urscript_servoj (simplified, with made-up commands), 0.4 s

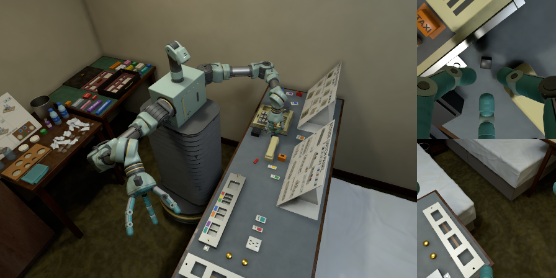R joints 153 83 -113 88 -142 91 -58, 485 -683 437, 76 -43 -49, -64 -63 -44, 142, tips 0 -82 147, 71 41 147, -71 41 147. L joints 85 46 -87 102 -129 110 23, 497 240 58, -1 0 -100, 100 5 -1, 27, tips 0 21 147, 18 -11 146, -19 -10 147. Torso joints 291. Base. Camera 876 -893 1182, -42 56 -71, 83 56 -6
right: servoj([2.6617, 1.4404, -1.9785, 1.5441, -2.4798, 1.5799, -1.0109])
right: rq_move(0)
right: set_thumb([0.000, -0.082, 0.147])
right: set_index([0.071, 0.041, 0.147])
right: set_middle([-0.071, 0.041, 0.147])
left: servoj([1.4887, 0.7953, -1.5144, 1.7814, -2.2467, 1.9252, 0.4083])
left: rq_move(207)
left: set_thumb([0.000, 0.021, 0.147])
left: set_index([0.018, -0.011, 0.146])
left: set_middle([-0.019, -0.010, 0.147])
set_torso([0.291])
set_base([0.000, 0.000, 0.0000])

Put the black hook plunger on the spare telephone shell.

right: servoj([2.6621, 1.4408, -1.9783, 1.5439, -2.4798, 1.5801, -1.0118])
left: servoj([1.4640, 0.7950, -1.5227, 1.7878, -2.2620, 1.8913, 0.3926])
left: rq_move(206)
left: set_thumb([0.000, 0.022, 0.147])
left: set_index([0.018, -0.011, 0.147])
left: set_middle([-0.019, -0.011, 0.147])
set_base([0.000, 0.000, -0.0002])
